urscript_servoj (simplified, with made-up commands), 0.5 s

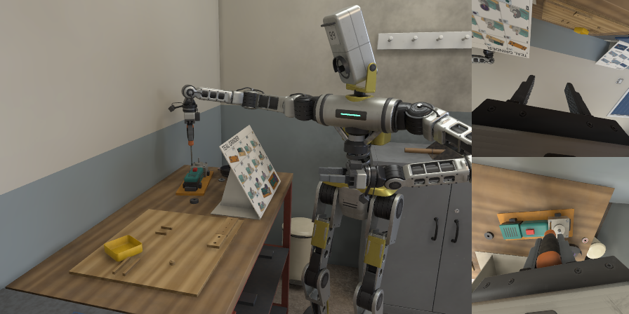R joints 79 97 -69 63 -93 99 11, 255 -698 208, 0 -1 -100, -72 -70 0, 29. L joints 59 63 -89 128 -85 -14 149, 409 47 216, 50 -87 0, 87 50 -1, 60. Torso joints 465. Base. Camera 1433 539 584, -74 -61 -27, -63 77 -1
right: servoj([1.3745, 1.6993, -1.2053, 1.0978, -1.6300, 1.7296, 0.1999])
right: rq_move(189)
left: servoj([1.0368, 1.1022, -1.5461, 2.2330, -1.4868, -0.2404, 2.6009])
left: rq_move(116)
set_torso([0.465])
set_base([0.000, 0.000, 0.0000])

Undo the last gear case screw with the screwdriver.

right: servoj([1.3101, 1.6917, -1.1596, 1.0741, -1.6078, 1.7220, -0.9102])
right: rq_move(255)
left: servoj([1.0385, 1.1003, -1.5461, 2.2324, -1.4796, -0.2392, 2.5948])
set_base([0.000, 0.000, 0.0001])
